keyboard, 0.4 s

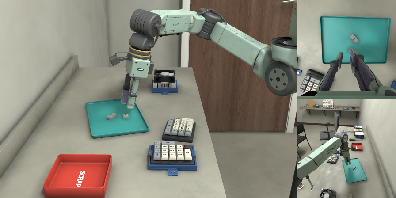R -63 430 996, -22 98 -1, -24 -4 97, 22. Base. Camera 498, 0 39 92, 100 1 0

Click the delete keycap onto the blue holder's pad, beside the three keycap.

> a13 f22 w17 k1 e9 l10
